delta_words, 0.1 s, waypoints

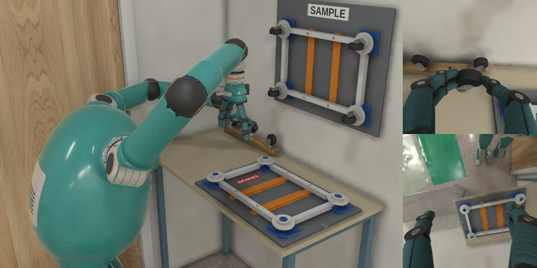R 86 500 1267, 0 100 0, -40 0 92, 126, tips 0 -75 146, 12 74 147, -12 74 147. L 208 742 1914, 63 66 40, 53 0 -85, 40, tips 0 28 144, 12 -28 146, -12 -29 146. Base. Camera 1691, -1 38 93, 100 3 0

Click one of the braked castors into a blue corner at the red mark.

R right 0 tipaway 0 L left 17 near 51 tipnear 1 close 15t500461480i500534487m500535485 B500500500
